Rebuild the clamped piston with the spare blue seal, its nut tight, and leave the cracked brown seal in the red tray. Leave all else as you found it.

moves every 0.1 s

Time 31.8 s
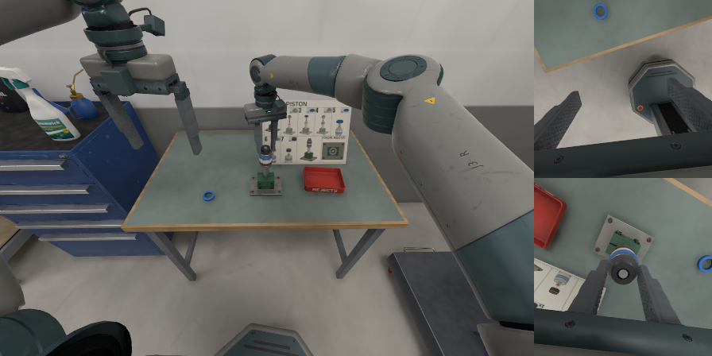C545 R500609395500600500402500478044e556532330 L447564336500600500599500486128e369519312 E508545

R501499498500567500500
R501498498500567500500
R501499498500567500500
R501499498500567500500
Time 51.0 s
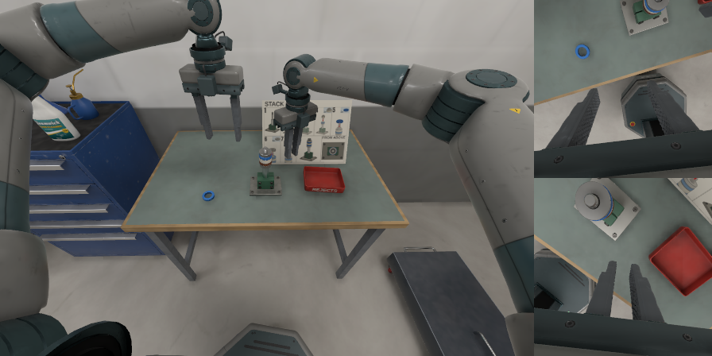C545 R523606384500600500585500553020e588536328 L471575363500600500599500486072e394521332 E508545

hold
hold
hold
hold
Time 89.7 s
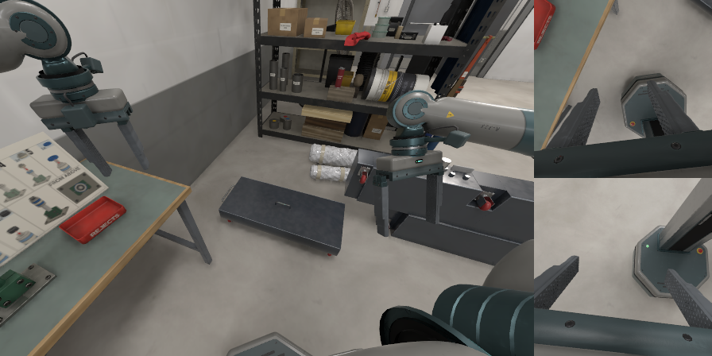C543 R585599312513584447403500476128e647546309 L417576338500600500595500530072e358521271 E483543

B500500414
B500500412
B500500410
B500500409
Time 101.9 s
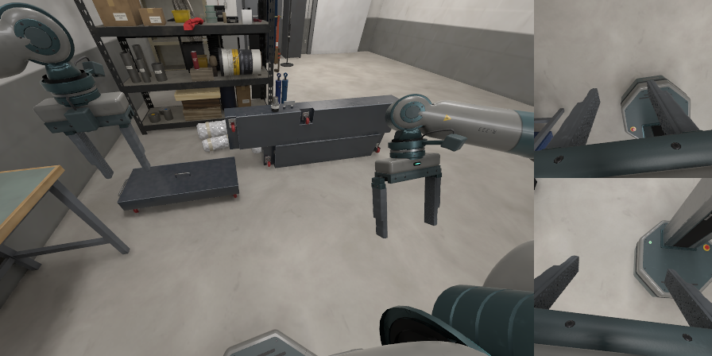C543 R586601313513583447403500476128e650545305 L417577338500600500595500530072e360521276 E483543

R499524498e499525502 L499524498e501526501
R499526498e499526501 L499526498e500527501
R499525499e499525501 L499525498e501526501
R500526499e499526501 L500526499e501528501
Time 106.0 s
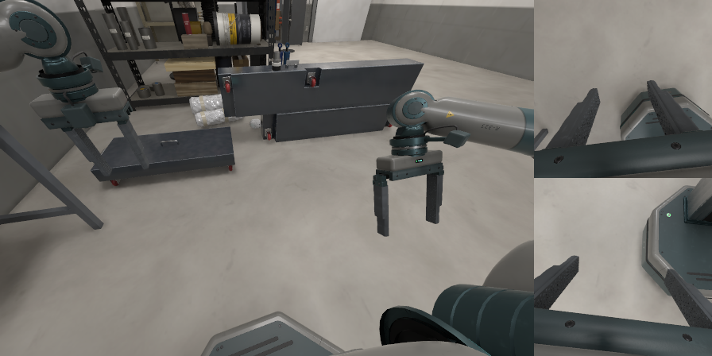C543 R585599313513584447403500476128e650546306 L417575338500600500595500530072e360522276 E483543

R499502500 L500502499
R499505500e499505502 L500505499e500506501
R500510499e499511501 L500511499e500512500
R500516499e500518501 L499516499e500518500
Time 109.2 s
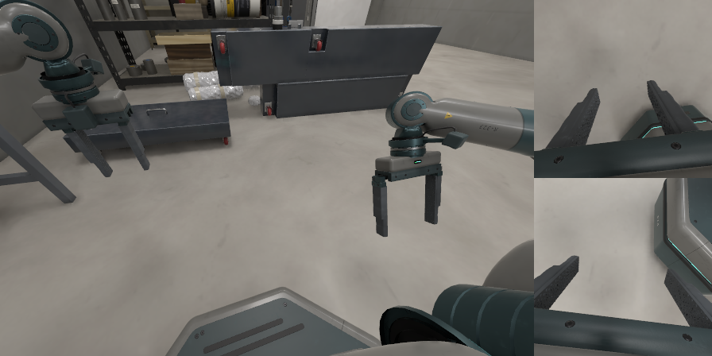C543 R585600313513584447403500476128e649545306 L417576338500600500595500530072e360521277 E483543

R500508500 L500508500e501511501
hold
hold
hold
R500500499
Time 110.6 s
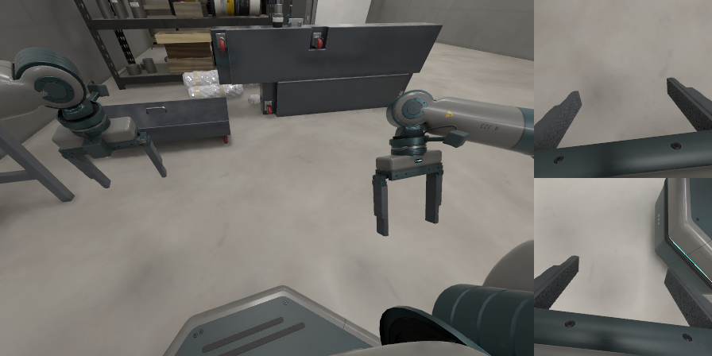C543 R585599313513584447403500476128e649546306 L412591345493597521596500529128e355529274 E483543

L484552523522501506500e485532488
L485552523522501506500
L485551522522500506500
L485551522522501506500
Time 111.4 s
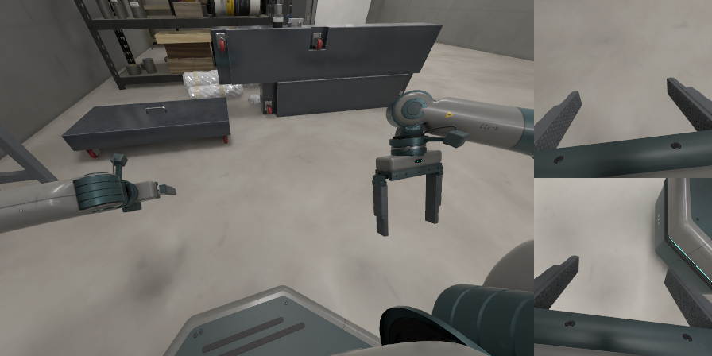C543 R585600313513584447403500476128e649546306 L402626360481573565596500528128e348556268 E483543

L485549521523500506500e501553493
L485549521523501507500
L485549521523500507500
L485549520523500507500
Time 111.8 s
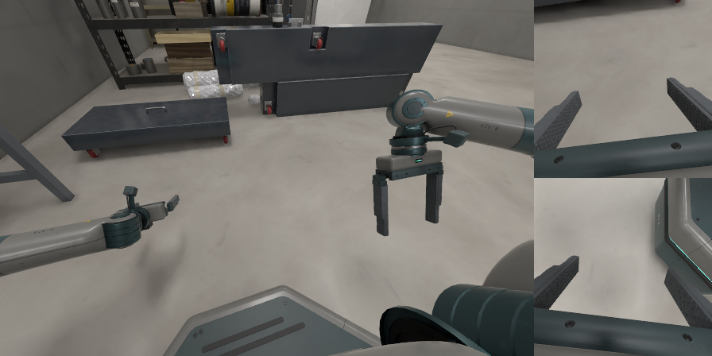C543 R585599313513584447403500476128e649546306 L397642368476553581596500528128e349574265 E483543

L485549520523500507500e514559494
L485547518522501507500e517555496
L488539515519501506500
L491531511514501504500
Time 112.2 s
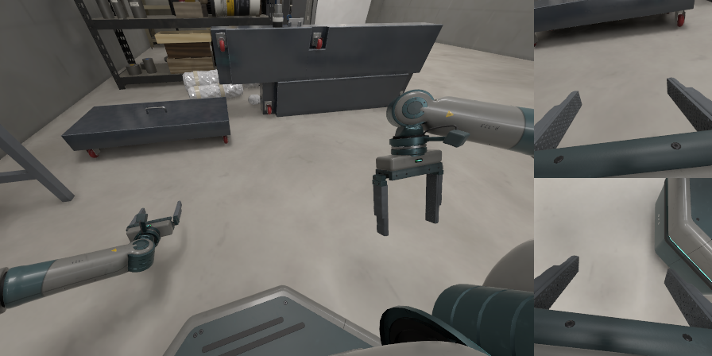C543 R585599313513584447403500476128e650546306 L393657373474531591596500527128e354592264 E483543

L495517507509500502500
L497508503
hold
hold
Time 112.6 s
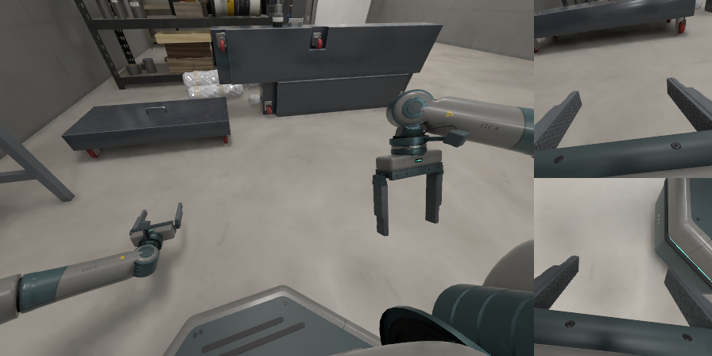C543 R585599313513584447403500476128e649546306 L392660375474526593596500527128e357598263 E483543

hold
hold
B500500502
B499500506
B498499512
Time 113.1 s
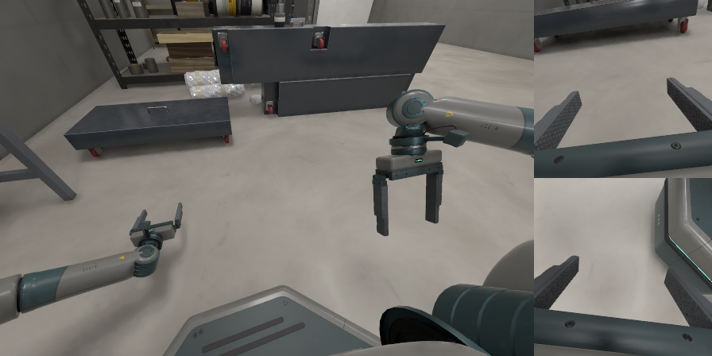C543 R585599313513584447403500476128e650546306 L392660374474526593596500527128e357598264 E483543

B497499518
B497499524
B496498531
B495498537
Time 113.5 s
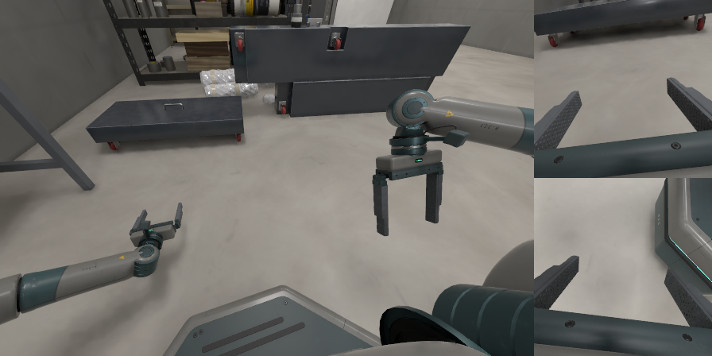C543 R585599313513584447403500476128e650546304 L392660375474526593596500527128e357598266 E483543

B494497543
L500499500 B494497548
B493497553
B493497558
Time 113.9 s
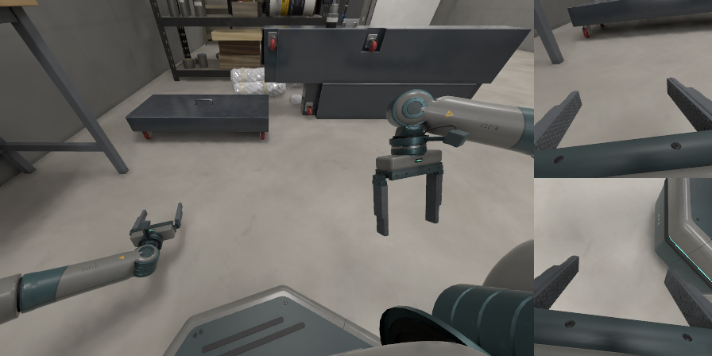C543 R585599313513583447403500476128e651546303 L392660375474526593596500527128e357598267 E483543

B492496563
B491496568
B490496572
B490496576
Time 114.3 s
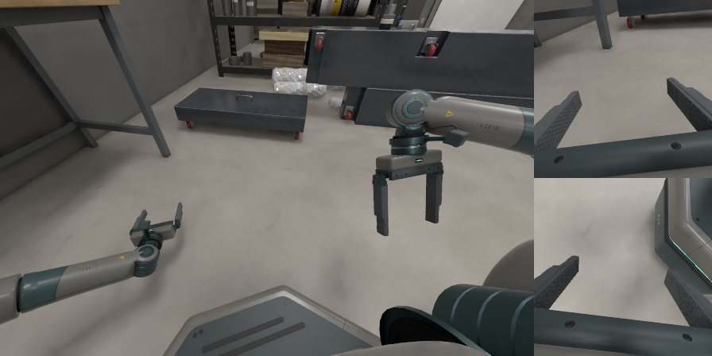C543 R585599313513583447403500476128e652546303 L392660375474526593596500527128e358598268 E483543

B490495579
B490494582
B489494584
B489495587
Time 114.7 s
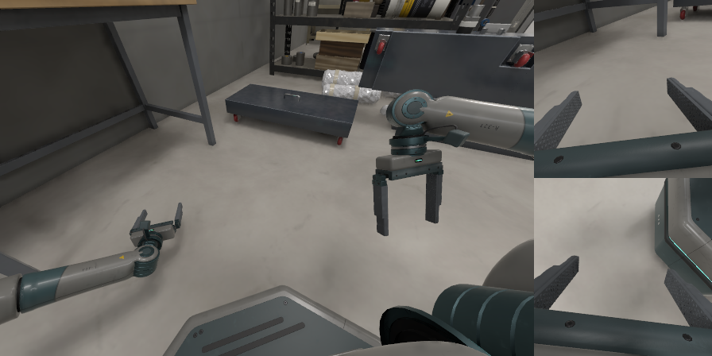C543 R585599313513583447403500476128e652546302 L392660375474526593596500527128e358598268 E483543

B488495588
B488494590
B488494590
B489494591
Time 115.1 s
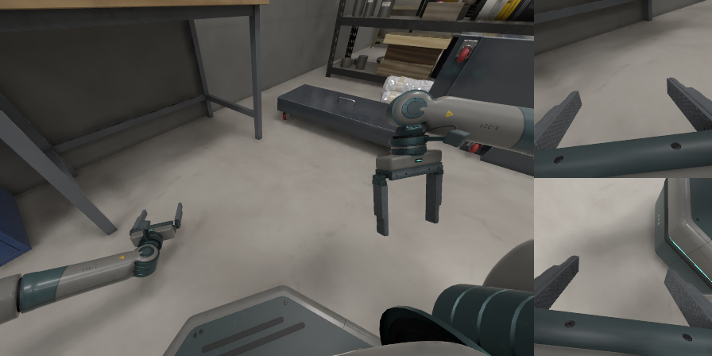C543 R585599313513583447403500476128e652546302 L392660375474526593596500527128e358598269 E483543

B489494591
B488494591
B488495590
B489495588
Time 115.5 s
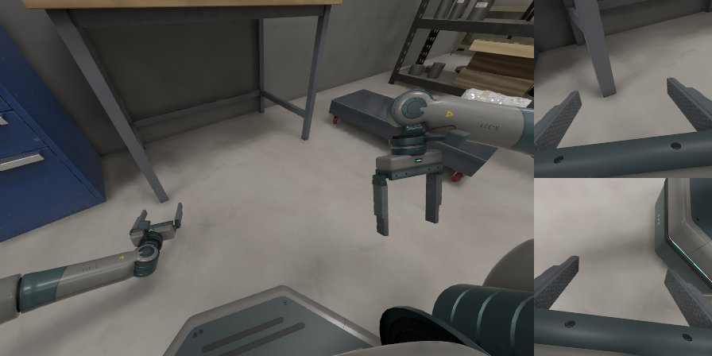C543 R585599313513583447403500476128e652546302 L392660375474526593596500527128e358598269 E483543

B489495586
B489494584
B489495582
B490495579
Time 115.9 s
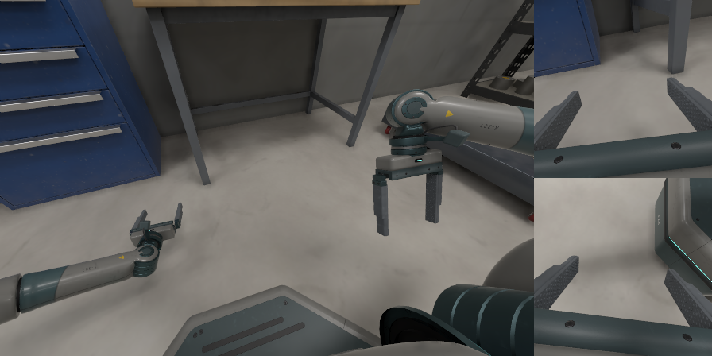C543 R585599313513583447403500476128e651546302 L392660375474526593596500527128e358598268 E483543

B490496575
B491495571
B491496567
B492496563
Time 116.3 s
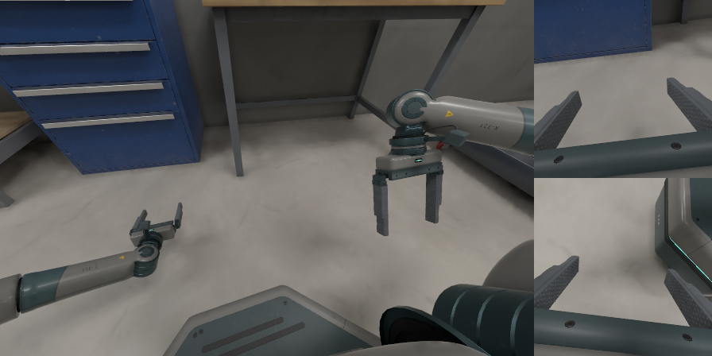C543 R585599313513583447403500476128e651545303 L392660375474526593596500527128e357598267 E483543

B493497558
B493497553
B494497547
B494497541
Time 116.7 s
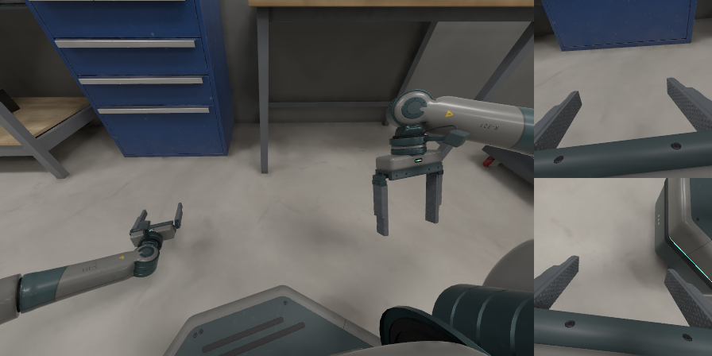C543 R585599313514583447403500476128e650546304 L392660375474526593596500527128e357598266 E483543

B495498536
B496499530
B497499524
B498499518
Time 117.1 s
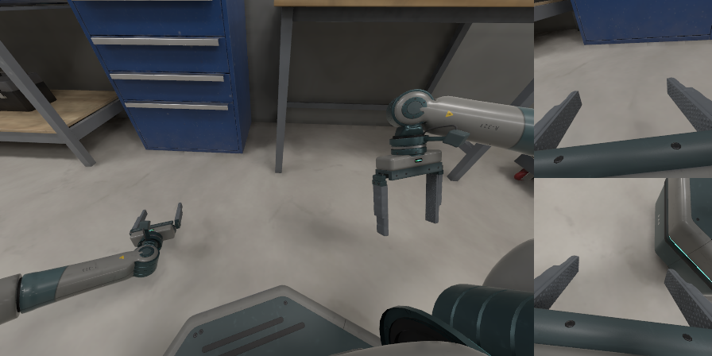C543 R585599313514583447403500476128e650546305 L392660375474526593596500527128e357598264 E483543

B498499512
hold
hold
hold
hold
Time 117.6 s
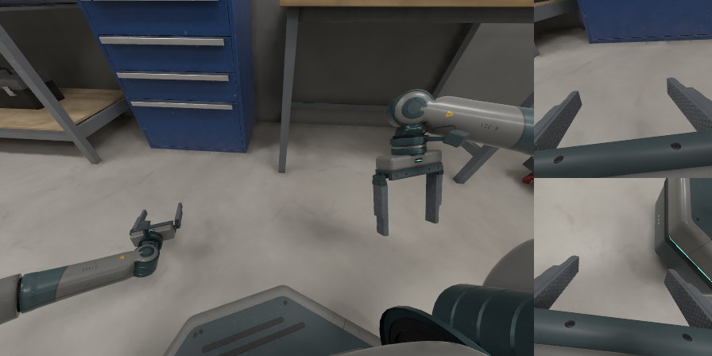C543 R585599313513584447403500476128e649546306 L392660375474526593596500527128e357598263 E483543

B500500501
B500500506
B500500514
B500500522
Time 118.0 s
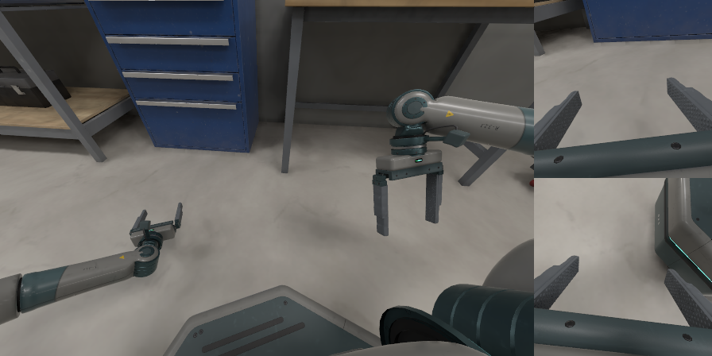C543 R585599313513584447403500476128e650546305 L392660375474526593596500527128e357598265 E483543

B500500530
B500500537
B500500545
B499500552
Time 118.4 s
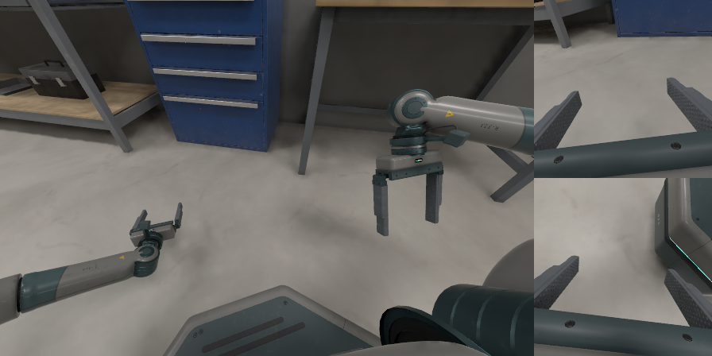C543 R585599313513584447403500476128e651546303 L392660375474526593596500527128e357598266 E483543

B499500558
B500499564
B500499570
B500500575
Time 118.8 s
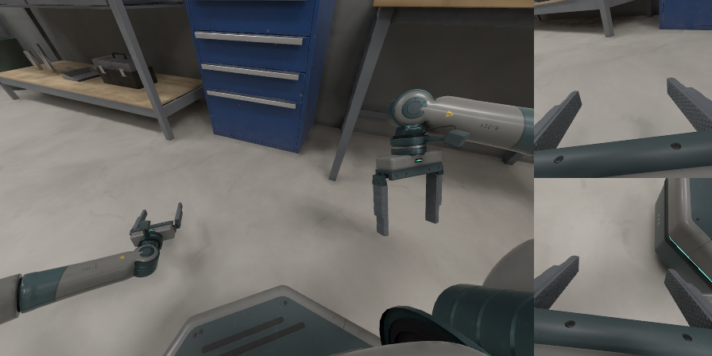C543 R585599313513583447403500476128e652546302 L392660375474526593596500527128e358598267 E483543

B499500578
B500500582
B500500585
B500500587
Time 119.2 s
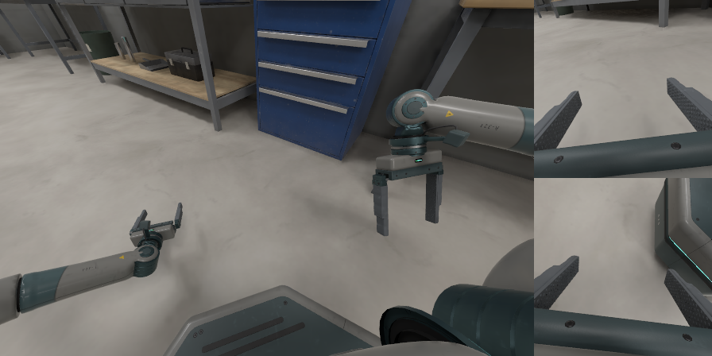C543 R585599313513583447403500476128e652546302 L392660375474526593596500527128e358598268 E483543

B499500588
B499499589
B500499589
B500499588
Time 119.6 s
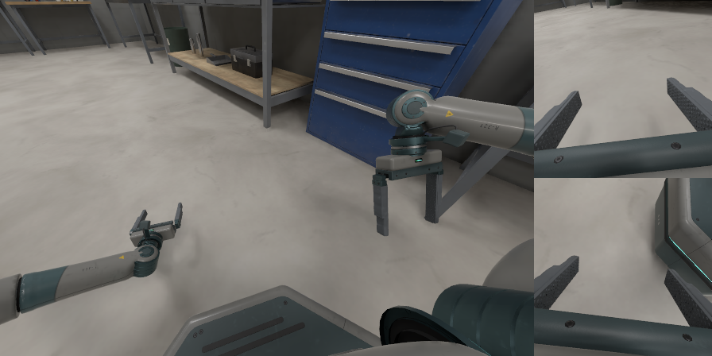C543 R585599313513583447403500476128e652546301 L392660375474526593596500527128e358598268 E483543

B500500587
B499500584
B499500581
B500500577
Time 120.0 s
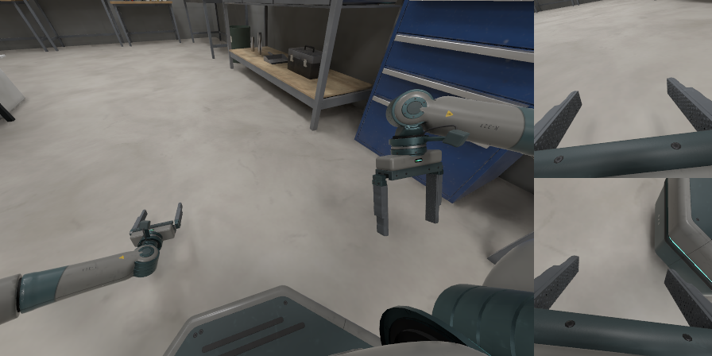C543 R585599313513583447403500476128e652546302 L392660375474526593596500527128e358598268 E483543

B500500573
B500500567
B499500561
B500500555
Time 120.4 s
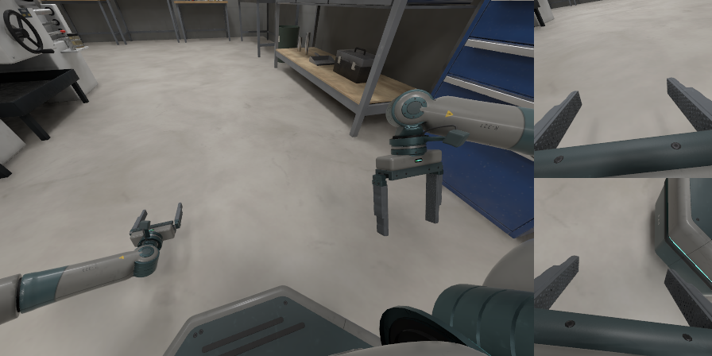C543 R585599313514583447403500476128e651545303 L392660375474526593596500527128e357598266 E483543

B500500549
B500499542
B500499535
B500500527
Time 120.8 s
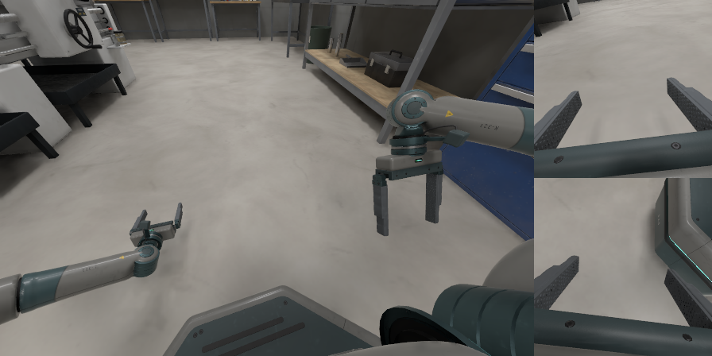C543 R585599313514583447403500476128e650546305 L392660375474526593596500527128e357598265 E483543

B500500519
B500500510
hold
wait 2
B500500502
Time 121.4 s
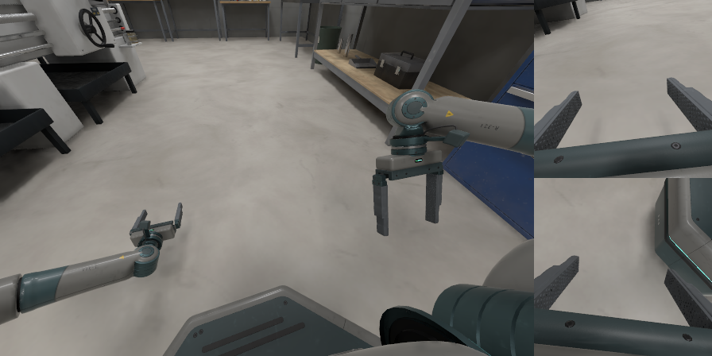C543 R585599313513584447403500476128e649546306 L392660375474526593596500527128e357598263 E483543

B501499507
B501498515
B502497524
B503496532
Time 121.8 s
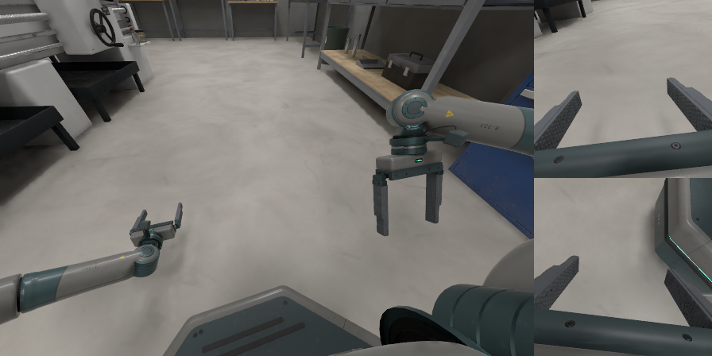C543 R585599313513584447403500476128e649546306 L392660375474526593596500527128e357598263 E483543

B504495541
B505494549
B505493556
B506492562
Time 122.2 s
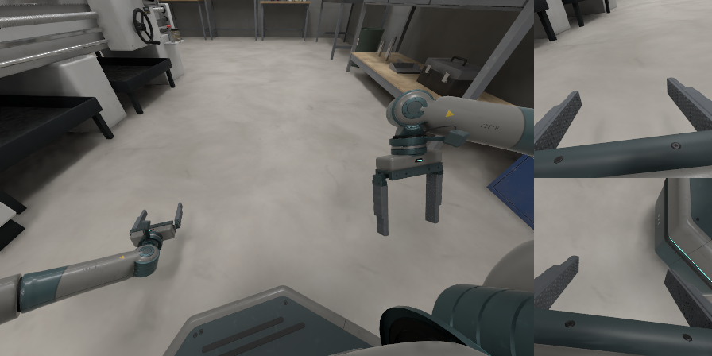C543 R585599313513584447403500476128e649546306 L392660375474526593596500527128e357598263 E483543

B506492569
B507491574
B508491579
B508490582
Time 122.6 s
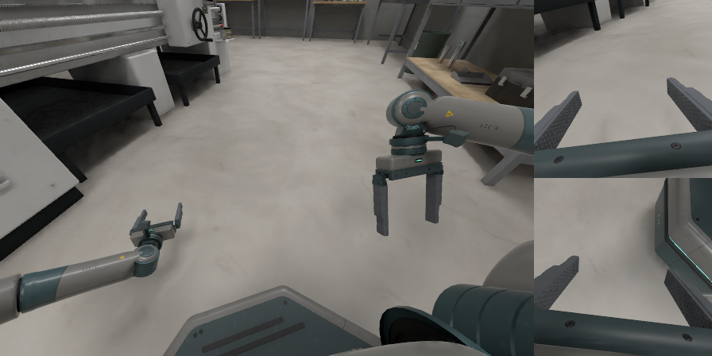C543 R585599313513584447403500476128e649546306 L392660375474526593596500527128e357598263 E483543

B508490585
B508490587
B509490588
B509490588
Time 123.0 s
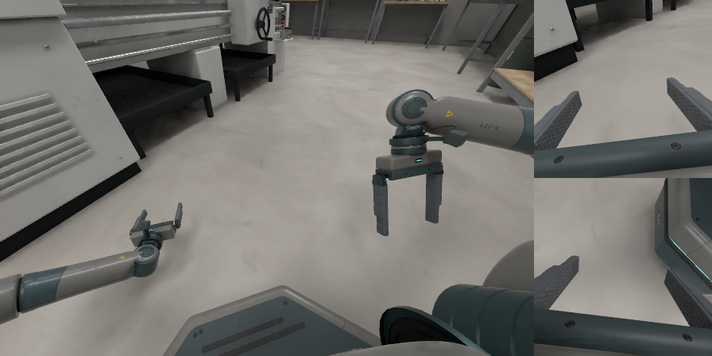C543 R585599313513583447403500476128e649546306 L392660375474526593596500527128e357598263 E483543

B508489587
B508490585
B508490582
B508491579
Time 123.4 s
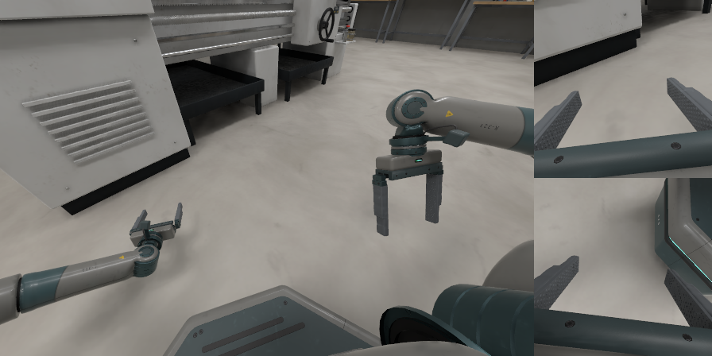C543 R585599313513583447403500476128e649546306 L392660375474526593596500527128e357598263 E483543

B507491575
B506492569
B506492563
B505493557
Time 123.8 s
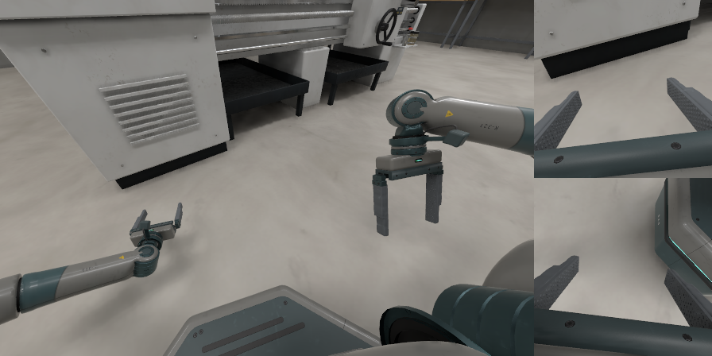C543 R585599313513583447403500476128e649546306 L392660375474526593596500527128e357598263 E483543

B505494550
B504495542
B503496533
B502497525
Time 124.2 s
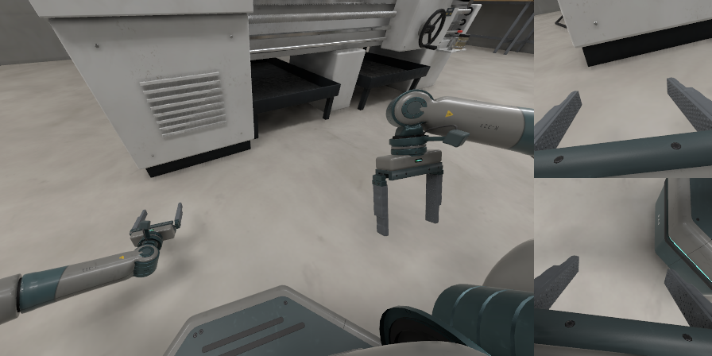C543 R585599313514583447403500476128e649545306 L392660375474526593596500527128e357598263 E483543

B501498516
hold
hold
hold
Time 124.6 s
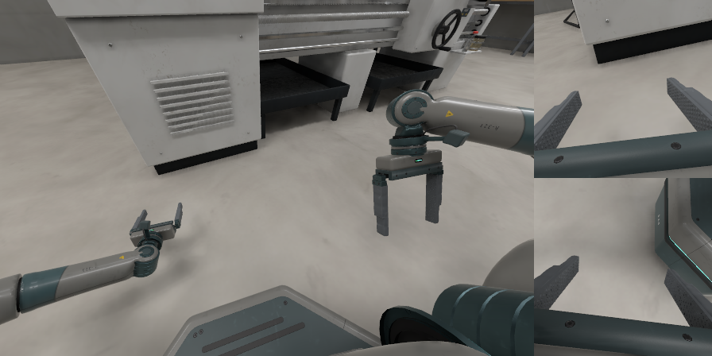C543 R585599313513583447403500476128e649546306 L392660375474526593596500527128e357598263 E483543

hold
B501501501
B504505505
B509511512
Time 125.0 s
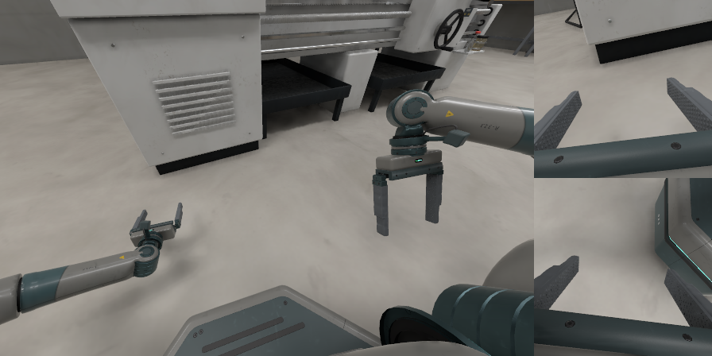C543 R585599313513584447403500476128e650546305 L392660375474526593596500527128e357598264 E483543

B514519519
B520525525
B524532531
B528537537
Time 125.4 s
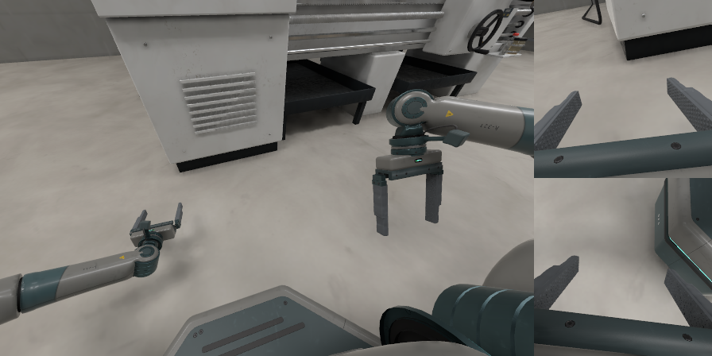C543 R585599313513584447403500476128e653546303 L391660375473526593596500527128e359598265 E483543

B532543542
B535547547
B538552551
B540555555
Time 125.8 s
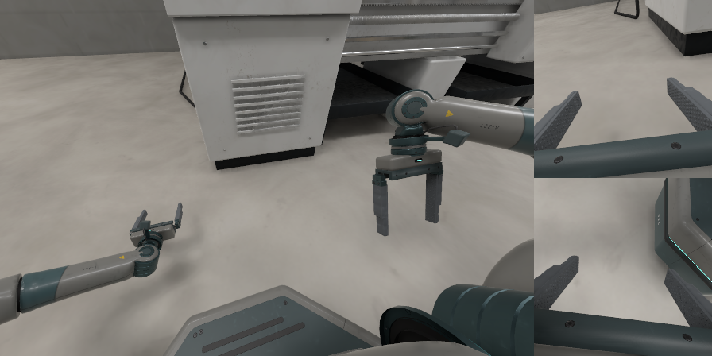C543 R585599313513584447403500476128e654546302 L392660375474526593596500527128e361598265 E483543

B542558557
B543560559
B544561560
B545561561
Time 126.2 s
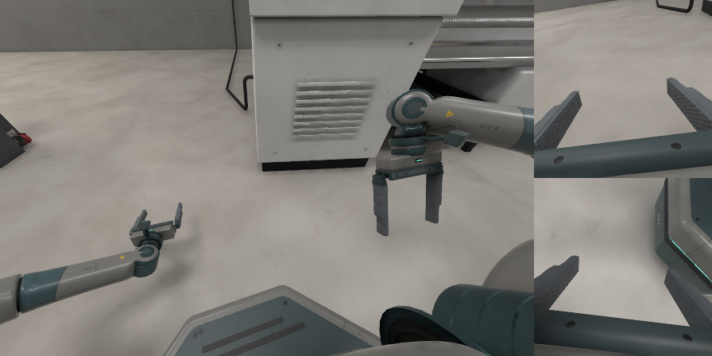C543 R585599313513583447403500476128e655546301 L392660375474526593596500527128e361598265 E483543

B544561560
B543560558
B541557556
B539554554
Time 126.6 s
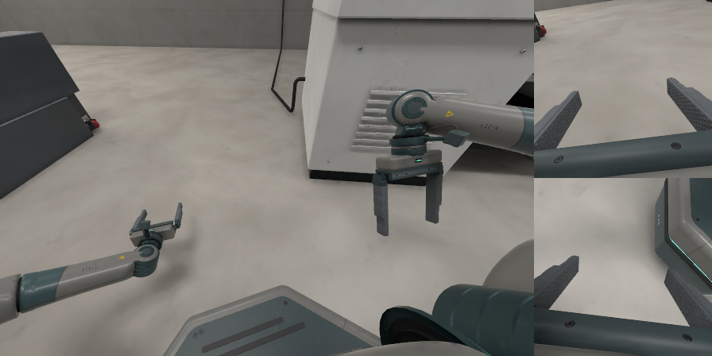C543 R585599313514583447403500476128e654545302 L392660375474526593596500527128e361598265 E483543

B537550550
B534546546
B531541541
B527535536
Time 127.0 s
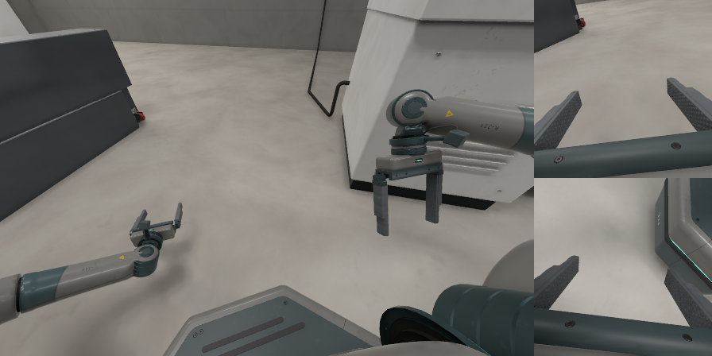C543 R585599313514583447403500476128e653545303 L392660375474526593596500527128e359598264 E483543

B522529529
B517523523
B512516516
B508509510
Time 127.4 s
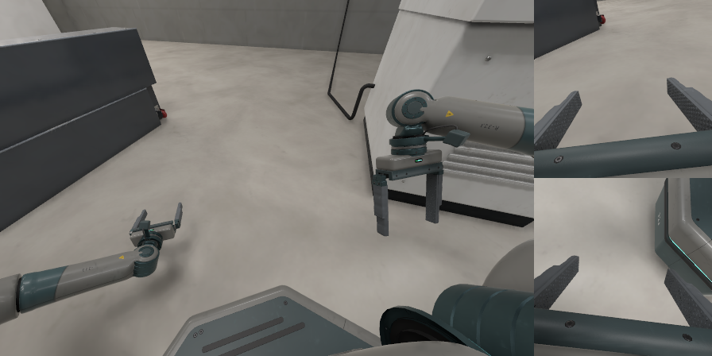C543 R586599313514583447403501476128e651545305 L392660375474526593596500527128e357598263 E483543

hold
hold
hold
hold
hold
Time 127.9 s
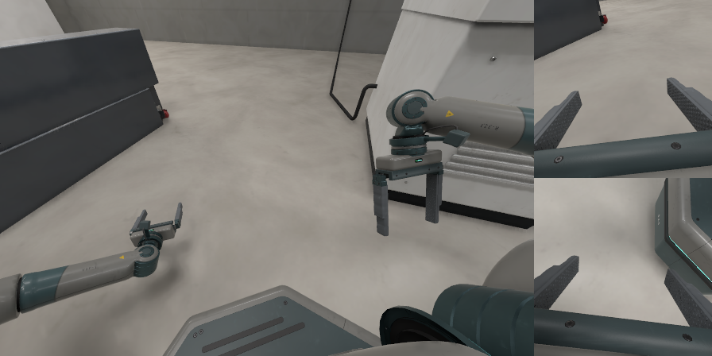C543 R585599313513584447403500476128e649546306 L392660375474526593596500527128e357598263 E483543

hold
R494501503501497501500 L502497497497500499500
R486504508502493503500 L505494493493500498500
R476508514503487505500 L509490487487500496500
R468511519504483506500 L512487483482499494500
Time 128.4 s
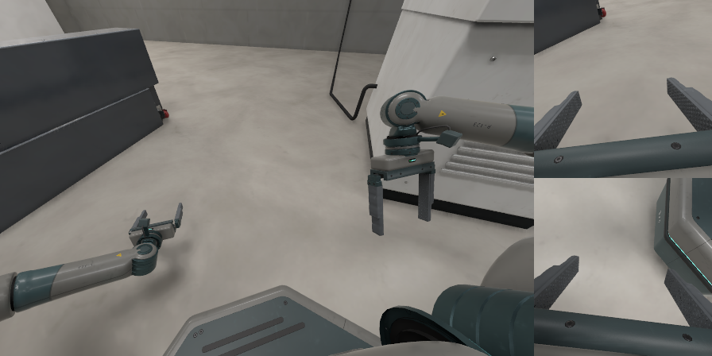C543 R582600315515585449405498470128e647544310 L393659373474532591596500527128e355595263 E483543

R463513522505481507500 L514485480479499494500e489465506
R461514523506480508500 L516484479478500493500e491462509
R461514523506480508500 L516484478478500493500e492461510
R461514523506480508500 L516484477478500493500e494463510
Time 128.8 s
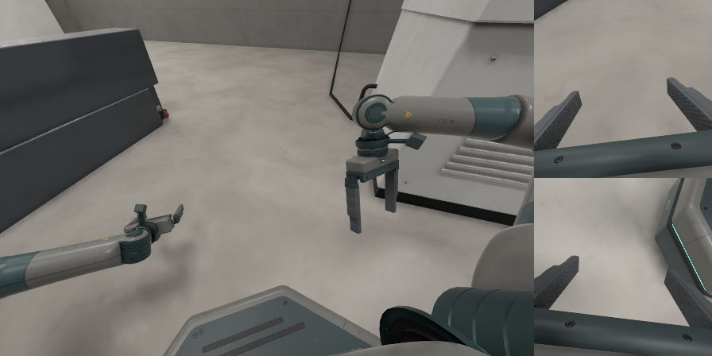C543 R569605322519589457415493448128e637540323 L398654366477555580596499528128e352583265 E483543

R460513524506481508500 L516485477478500493500e496463511
R460514524506481508500 L516484476478500494500
R460513524506480508500 L516483476478499493500
R460514523505480508500 L517483476478499493500
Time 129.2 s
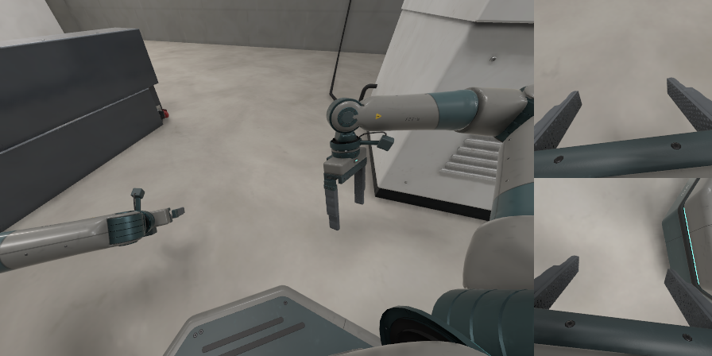C543 R556610331520592467429490430128e625539334 L403650358481574564596499528128e350572268 E483543

R459513523505480509500e468499524 L516482476477499493500
R459514523505480508500 L517482476477500493500
R459513524506480508500 L516481475477500494500e505468514
R459513524506480508500 L517481475478500493500e506471513
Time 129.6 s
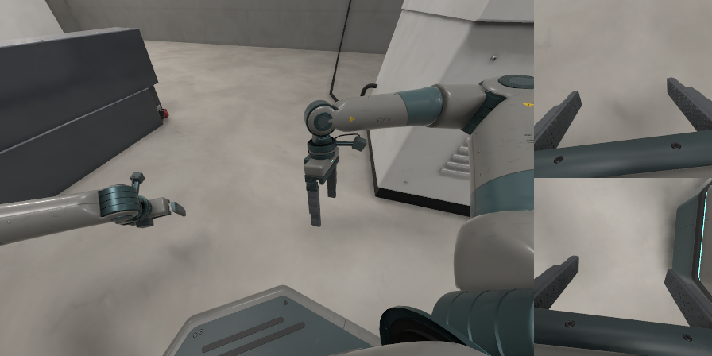C543 R543615338518596477449489415128e614538342 L409644350488589543596499529128e351561272 E483543

R460513523506480509500 L516481475478499494500
R459513523506480509500 L517480476478499493500
R459514523506480508500 L517480476477499493500
R459514523506480508500 L516480476478499493500
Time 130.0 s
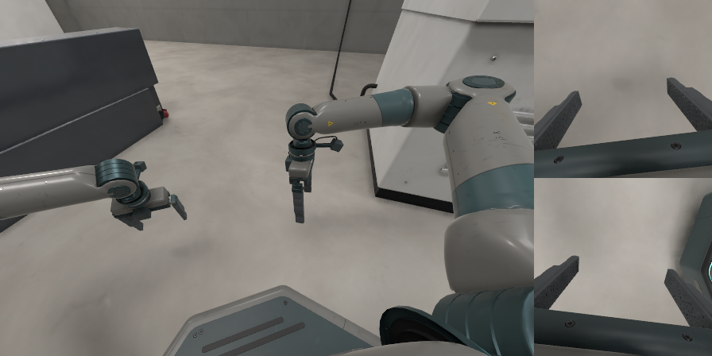C543 R529619346513598486471491405128e604540348 L414638342494598520595499530128e354553276 E483543

R459513524506480508500 L514482479481500494500
R459513523506480508500 L511486483485500496500
R458513523506480508500e474507511 L507491490
R459512522505480508500 L504495495496500499500
